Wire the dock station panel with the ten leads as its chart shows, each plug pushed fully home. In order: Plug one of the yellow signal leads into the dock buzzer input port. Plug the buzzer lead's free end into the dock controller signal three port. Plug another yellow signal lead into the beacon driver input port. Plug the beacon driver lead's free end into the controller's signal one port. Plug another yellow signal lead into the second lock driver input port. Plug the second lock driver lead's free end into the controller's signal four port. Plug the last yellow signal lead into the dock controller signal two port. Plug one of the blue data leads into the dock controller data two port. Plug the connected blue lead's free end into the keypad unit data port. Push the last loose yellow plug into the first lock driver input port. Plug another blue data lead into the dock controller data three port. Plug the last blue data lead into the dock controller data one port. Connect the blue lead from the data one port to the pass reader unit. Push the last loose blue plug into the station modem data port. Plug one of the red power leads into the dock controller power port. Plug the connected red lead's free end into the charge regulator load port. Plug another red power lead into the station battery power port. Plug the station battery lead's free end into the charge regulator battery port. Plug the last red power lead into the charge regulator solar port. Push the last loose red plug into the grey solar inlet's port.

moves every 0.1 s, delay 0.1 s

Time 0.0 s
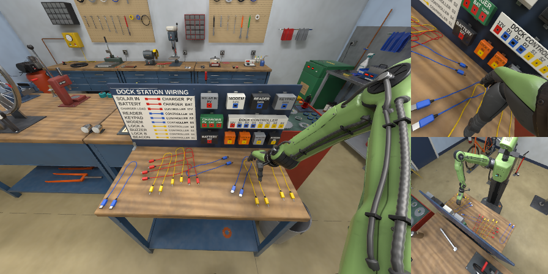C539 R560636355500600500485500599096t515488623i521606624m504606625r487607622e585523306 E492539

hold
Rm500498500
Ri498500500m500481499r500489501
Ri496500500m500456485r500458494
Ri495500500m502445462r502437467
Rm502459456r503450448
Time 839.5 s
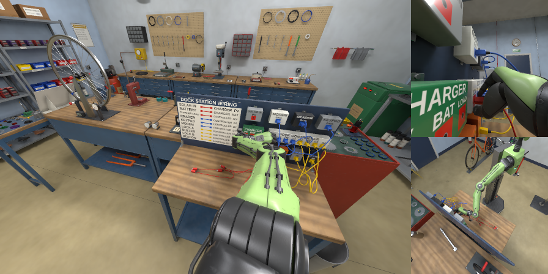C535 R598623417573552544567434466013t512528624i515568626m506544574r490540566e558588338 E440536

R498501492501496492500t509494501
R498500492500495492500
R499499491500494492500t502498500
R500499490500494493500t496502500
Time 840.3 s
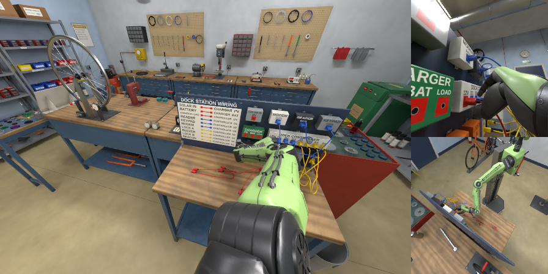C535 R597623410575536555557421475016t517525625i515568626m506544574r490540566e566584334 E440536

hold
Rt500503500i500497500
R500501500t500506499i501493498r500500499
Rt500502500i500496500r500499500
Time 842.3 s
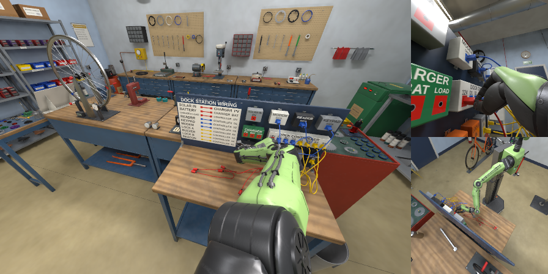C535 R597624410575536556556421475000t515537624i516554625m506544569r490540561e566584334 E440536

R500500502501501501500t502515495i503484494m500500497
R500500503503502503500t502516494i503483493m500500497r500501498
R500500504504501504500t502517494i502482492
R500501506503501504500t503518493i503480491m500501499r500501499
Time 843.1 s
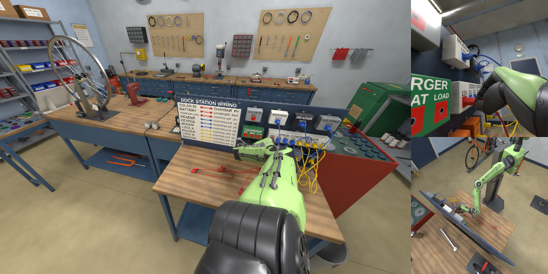C535 R598624411574538555561428466000t512538623i516554626m506544565r490542557e564586335 E440536

R501503510502499503500t506522491i505474488
Rt506523490i505473487
R501502510500499501500t506524489i505472486
Rt507525489i506470485
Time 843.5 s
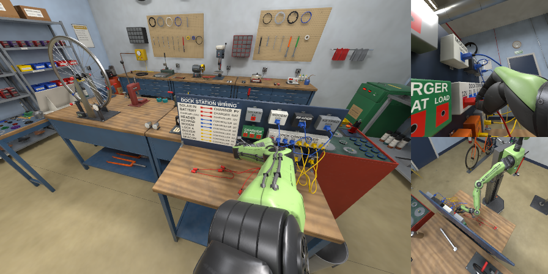C535 R597624412574538556563431464000t511540623i516554626m506544565r490542558e564587336 E440536

R501502509t507526488i506469484
R502502507498498499500t507527487
R501502506496497497500t508528487i507467483
R501501504495497496500t507529486i507467482
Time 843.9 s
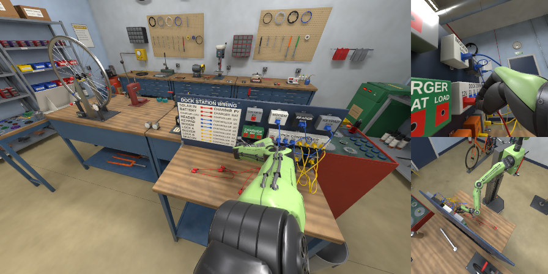C535 R597624411574538555562430465000t511540623i516554626m506544565r490542558e564587335 E440536

R500501502495497495500t507530485i507465481
R500500501495497495500t507532484i507464480
R499500499496497495500t507533483i508464479m500500499r500500499
R499500498496498496500t507534482i508463477
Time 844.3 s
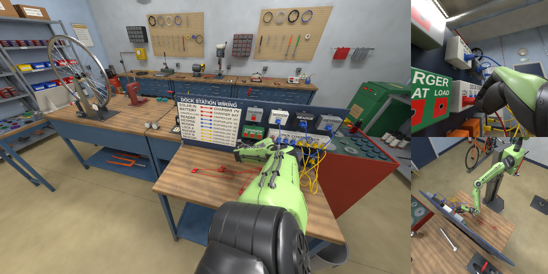C535 R597624410575536556558423472000t513539623i516553626m506544565r490542558e565585334 E440536

R499500498496498496500t507535481i508462476
Rt507536481i509461476
Rt507537479i509461475r500501500
Rt507538479i509460474m500501499
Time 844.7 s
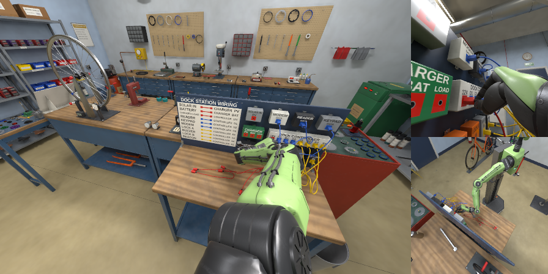C535 R597623409575535556555420477000t513539624i516553626m506544564r490542557e566583333 E440536

Rt507539478i509459473r500501499
Rt508540477i510458472
R498500498501501500500
R498500497502502501500t507538478i509459473m500500499
R498500496503502502500
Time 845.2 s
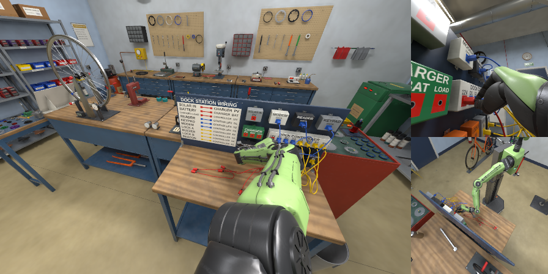C535 R597623409575535556555420476000t514540624i516553626m506545563r490543556e566583333 E440536

R498499495503502502500t507537479i509459474
hold
hold
R499500498500500501500t506536481i508460476
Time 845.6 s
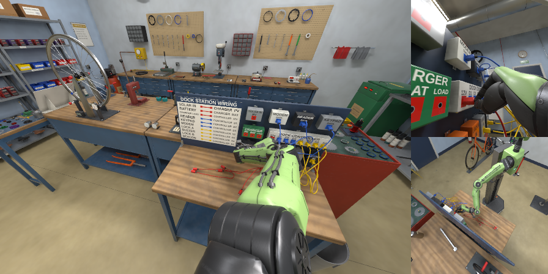C536 R597623408576534555556422472000t514540624i517553626m506545563r490543556e565584333 E440536

R500500500501500502500t505526488i506471485m500499503r500499502
R499500500501500502500t503505497i501494496m500498507r500499505
R499500499t502490500i498514500m500499507r500497507
R499500499t502488500i499514499m500500506r500498507
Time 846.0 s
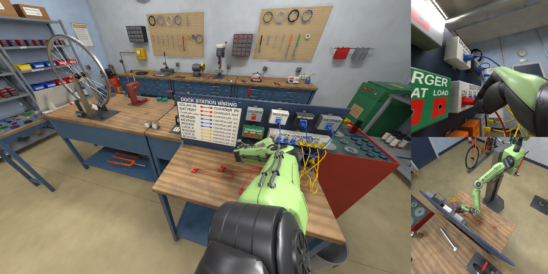C535 R597623409575535556557423471000t513538624i516553626m506544566r490542558e565584334 E440536

R496499498t501487501i499515500m500500502r500499505
R484500496499497500500t500494501i500505500m500500502
R471504495498494502500t500499500m500500502
R459517497494488506500i500498500
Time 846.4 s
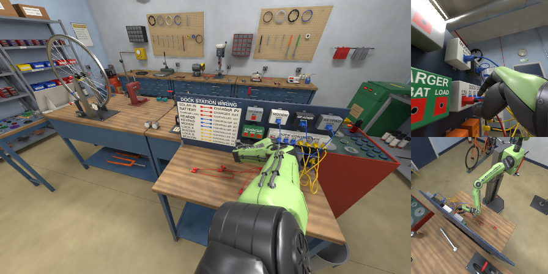C535 R594623409575535557558423472016t515526624i515568625m506544571r490540566e565584334 E440536

R453530499489482510500t500501500m500500502
R456541502486479512500
R460545505485478515500t500498500i500502500
R460544507486477515500
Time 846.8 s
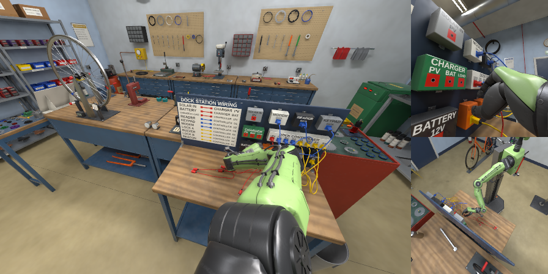C535 R575636408554553566571430499014t515527624i516567625m507543574r490540566e567584333 E440536

R457539509486476515500t500498500
R453532511487475515500
R452525513488474515500
R452518516488473513500
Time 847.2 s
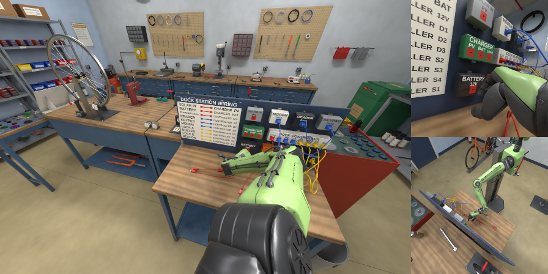C535 R555653412515574565578450538017t515525624i516569625m507543574r490540566e568583332 E440536

R453512518489473512500
R457507517489473512500
R461504513489473510500
R464503508489474509500
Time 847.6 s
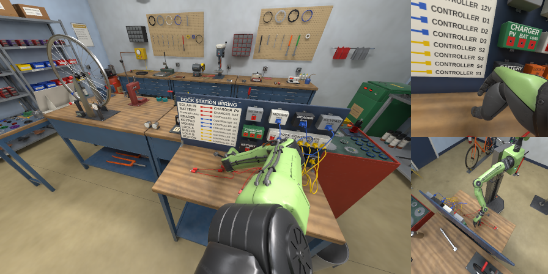C535 R533659418477584550562473574017t515525624i516569625m507543574r490540566e566578336 E440536

R470502503490476509500
R479501500492480507500
R487501497493485505500
R489501495494488505500
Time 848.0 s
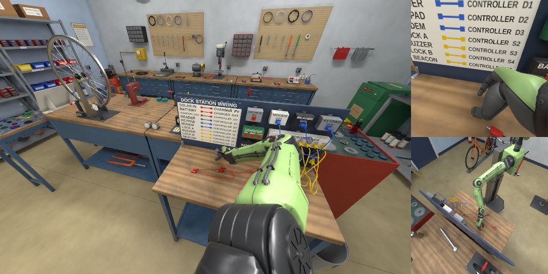C535 R519662418453585524534492594017t515525624i516569625m507543574r490540566e564576337 E440536

R489500493494487505500
R489501486492483507500
R489501476489479509500
R490501467488476511500
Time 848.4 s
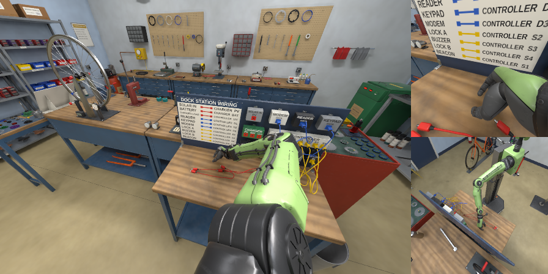C535 R514662414443582504512504599017t515525624i516569625m507543574r490540566e564575338 E440536

R491500459488476513500
R493499451487477516500
R495498444487477518500
R498496440488478520500
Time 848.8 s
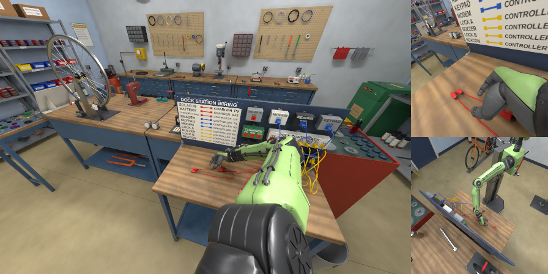C535 R509661395433567467475521594017t515525624i516569625m507543574r490540566e566578335 E440536

R501494436489479521500
R506493434490481523500
R512492434491483524500
R522493436493485522500
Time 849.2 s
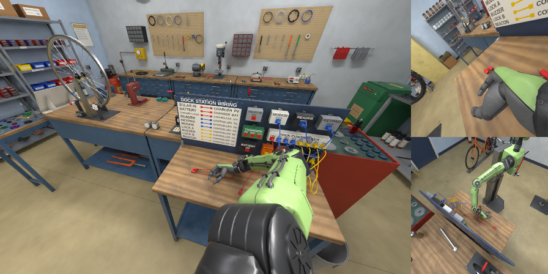C535 R510658367432538438441521578017t515525624i516569625m507543574r490540566e571587328 E440536

R533495441496488519500
R546499453500492514500
R556502468504496507500
R558507495511500495500
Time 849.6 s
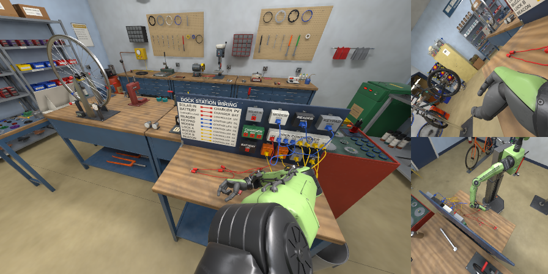C535 R524656342436516425425506565017t515525624i516569625m507543574r490540566e577595318 E440536

R554512520517504486500
R544515538520508482500
R533516544519510481500
R518510530512507488500
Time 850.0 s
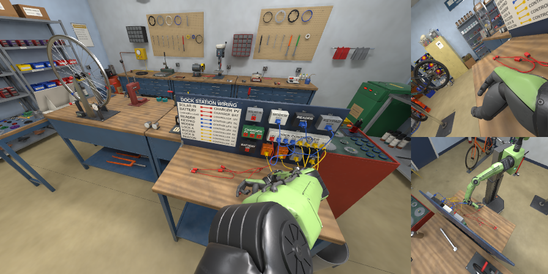C535 R547662348436542435429502571017t515525624i516569625m507543574r490540566e578593317 E440536

R506504512
hold
R500501500500500499500
hold
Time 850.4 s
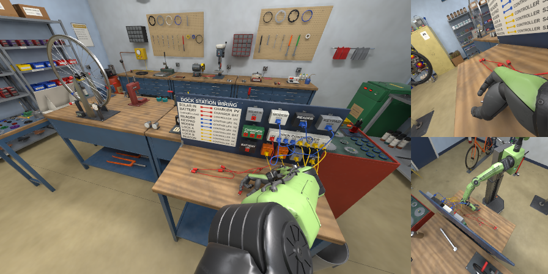C535 R552665356438555444434501575017t515525624i516569625m507543574r490540566e577593318 E440536

hold
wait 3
R499500501
hold
hold
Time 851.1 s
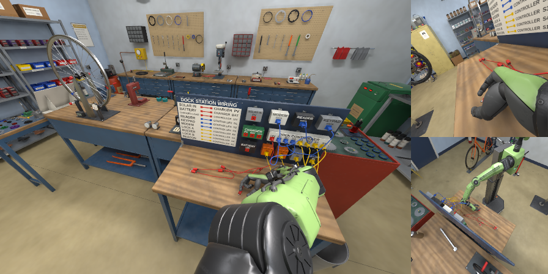C535 R552665356438555444434502575017t515525624i516569625m507543574r490540566e577593318 E440536

hold
R505504510503504497500
R509508518506507494500
R507506513504505496500
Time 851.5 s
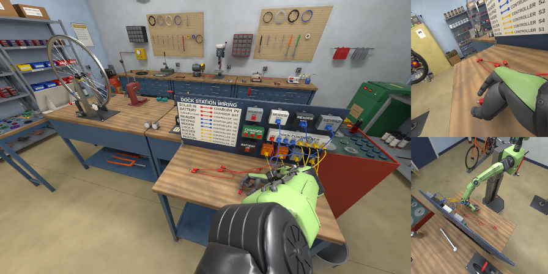C535 R553666360438559448437502578017t515525624i516569625m507543574r490540566e577593319 E440536

hold
hold
hold
hold
R497502500501499499500
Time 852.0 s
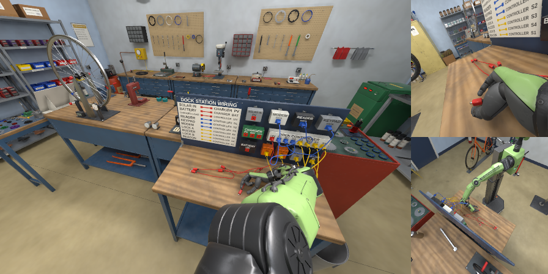C535 R554668362437561452440501580017t515525624i516569625m507543574r490540566e576594319 E440536

R493504501
R491505502501500499500
R491507501501501499500
R493508501501501498500
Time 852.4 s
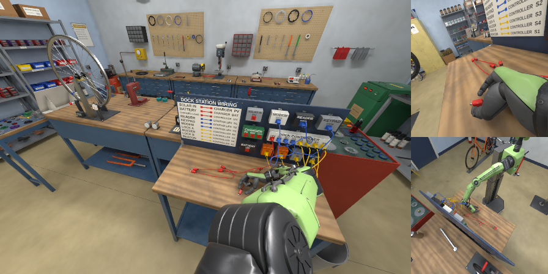C535 R552670362439563452439501579017t515525624i516569625m507543574r490540566e576594319 E440536

R496509500502501498500
R498507500502501499500
R499505500
R500502500500501500500
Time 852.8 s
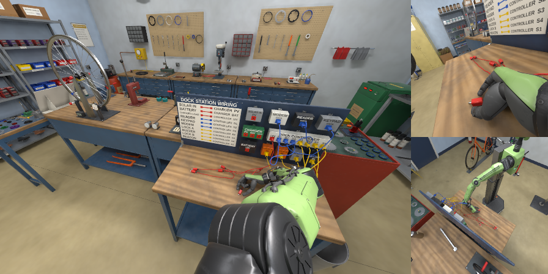C535 R550673363439565455440500580017t515525624i516569625m507543574r490540566e576594318 E440536

hold
hold
hold
R499500500t500503499i500497499
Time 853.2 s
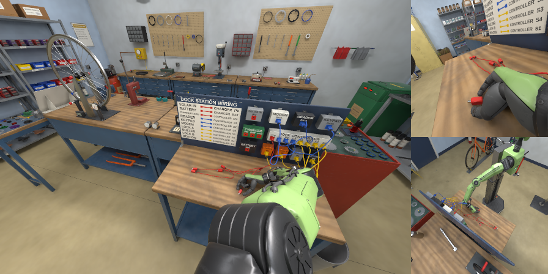C535 R550673363439565455441500581017t516525624i516569625m507543574r490540566e576595318 E440536

Rt500511498i501489498m500500498r500500498
Rt501519495i502482495m500500497r500500497
Rt501519495i502483495m500500497r500500497
Rt501517494i502485494m500500497r500500497
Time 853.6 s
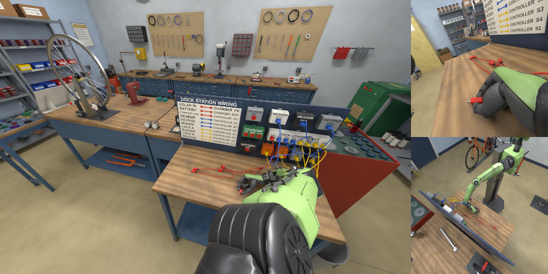C535 R550673363439565455441500581002t516534622i516559623m507544572r490540564e576595318 E440536

Rt501517494i502484494m500500497r500500497
Rm500500497r500500497
Rt502518494i503483494m500500497r500500497
Rt502520493i504481493m500500497r500501497
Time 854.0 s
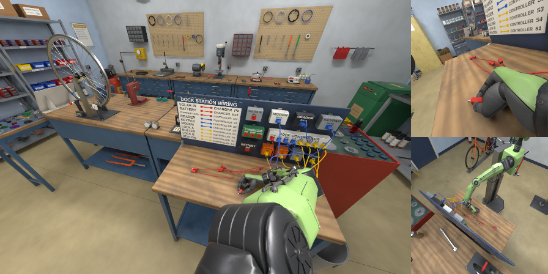C535 R550673363439565455441500581001t516535623i516559623m507544568r490540560e576595318 E440536

Rt502521492i504480492m500500497
Rt502522491i503479491m500500497r500501498
Ri499479490r500501498
Ri495480491m500501498
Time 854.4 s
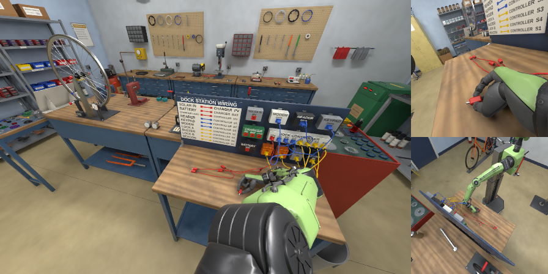C535 R550673363439565455441500581000t515536623i528556624m507544564r490542557e576595318 E440536

Rt504522491i491484493r500501499
Ri496481491
Rt505522491i502478490
Rt504522491i503476489
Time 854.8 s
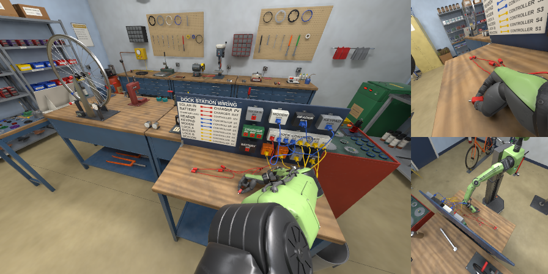C535 R550673363439565455441501581000t514538622i516558624m507545563r490543556e576595318 E440536

hold
hold
Rt505524490
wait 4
R496496498496502503500t504524490i505473488
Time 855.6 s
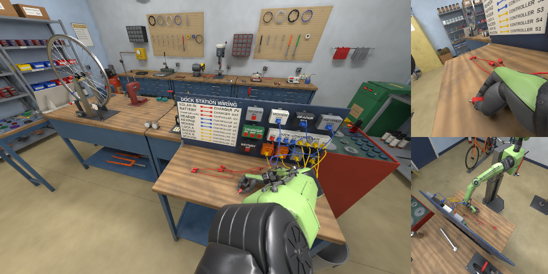C535 R550673363439565455441500581000t514538623i516559625m507545563r490543556e576594318 E440536

R492492496491503507500
R487486493486504513500
R481482492484503517500t505526489i505473487
R471480494488499520500
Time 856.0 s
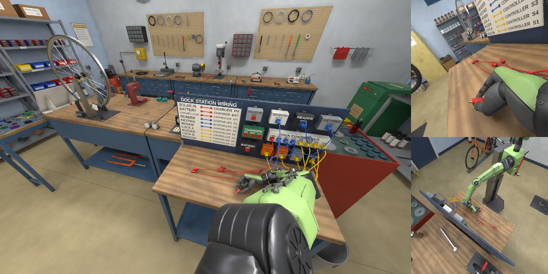C535 R545668361429548449444505583000t513536623i516559625m507545563r490543556e575597318 E440536

R461480499494497521500
R456484513497499515500
R456490527499504507500
R463496540500508497500
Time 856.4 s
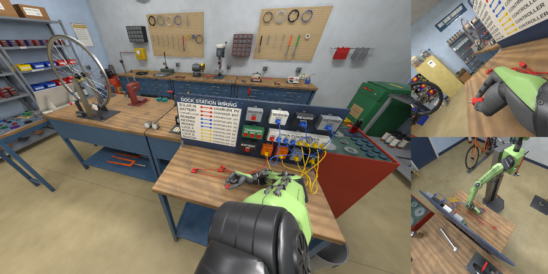C535 R528660363420524445443499582000t512537623i517559625m507545563r490543556e570603319 E440536

R471501546501512490500
R478503548501514486500
R483503547501515484500
R488503545502515483500
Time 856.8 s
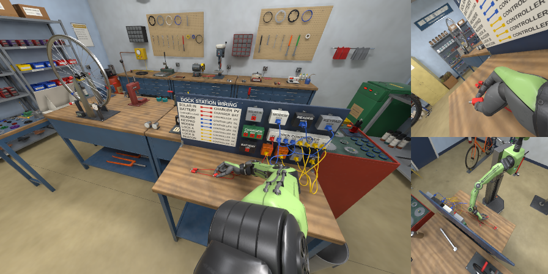C535 R515660383416537459458506591000t512537623i517559625m507545563r490543556e566599324 E440536

R490503543503516483500
R492503540503517484500
R494501538504517486500
R495499535505517487500
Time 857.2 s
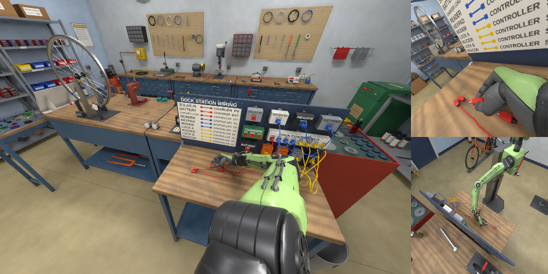C535 R511662402420557480483509598000t512537623i517559625m507545563r490543556e566592330 E440536

R495497533505518488500
R497496530505519490500
R498495527506520492500
R498493524506520494500
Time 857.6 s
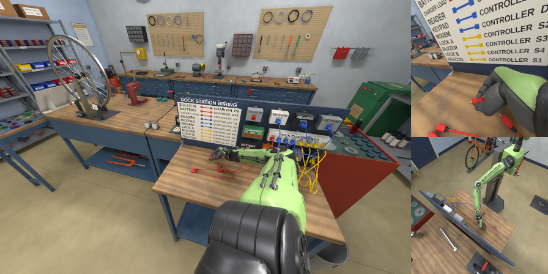C535 R510660417428570506511502599000t512537623i517559625m507545563r490543556e565587333 E440536

R499491520506521495500
R501489517505522496500
R503487515505522497500
R504485512506522498500
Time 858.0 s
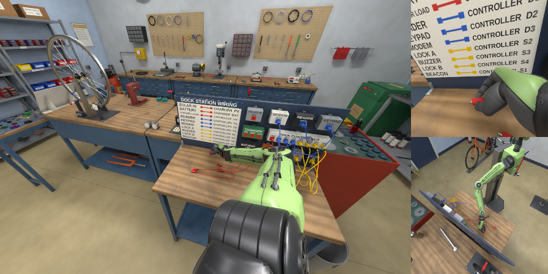C535 R510656426440572533542493591000t512537623i517559625m507545563r490543556e563587334 E440536

R505484509505523499500
R507482507505524499500
R509480505505525500500
R510478502505525501500
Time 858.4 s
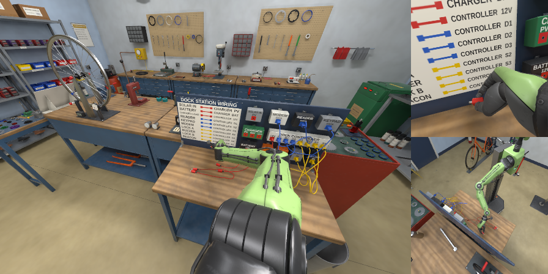C535 R514649431457570558571486569000t511537623i517559625m507545563r490543556e560590334 E440536

R512477500504525501500
R514475497504526501500
R515474493504526502500
R515473490503527502500
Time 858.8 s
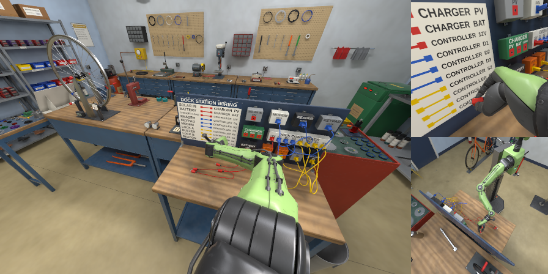C535 R520639431481565574592485537000t511537623i517559625m507545563r490543556e556594335 E440536

R515473487502527502500
R514474483502526502500
R513475481502525502500
R510480483501520502500
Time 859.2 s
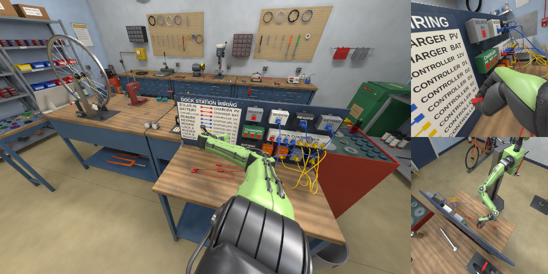C535 R527627425509563578599488498000t511537623i517559625m507545563r490543556e550596337 E440536

R507486487500515501500
R504493492500508501500
R502498497500503500500
hold
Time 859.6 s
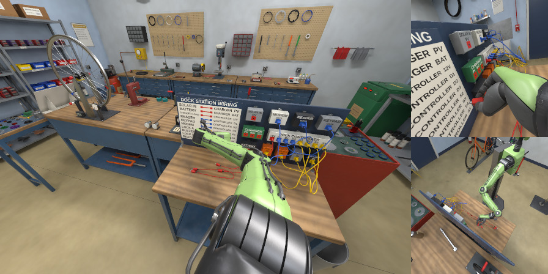C535 R529622421522563575598490480000t511537623i517559625m507545563r490543556e546596339 E440536

R501500500
hold
hold
hold
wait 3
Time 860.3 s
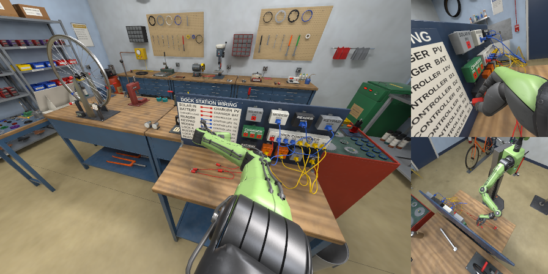C535 R530622421522563575597490480000t511537623i517559625m507545563r490543556e546596339 E440536

hold
B500500495
B500500480
B500500461
R502500500 B500500448
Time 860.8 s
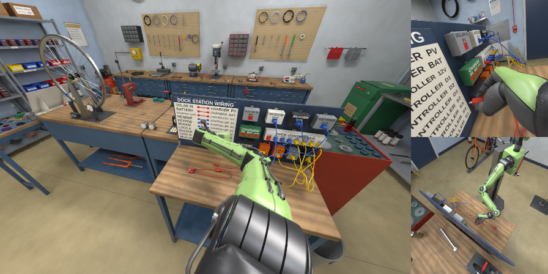C535 R530622421522563575597490480000t511537623i517559625m507545563r490543556e545596340 E440536

R503500500 B500500443
B500500446
B500500456
B500500473
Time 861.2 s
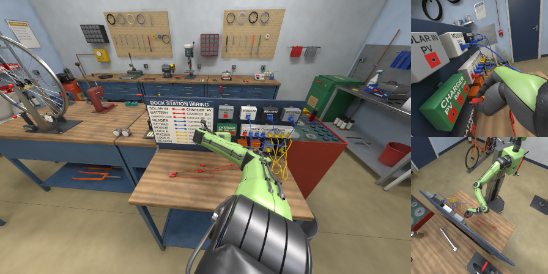C535 R530623421522563575597490480000t511537623i517559625m507545563r490543556e544596340 E440536

R498499499
hold
R498500499
hold
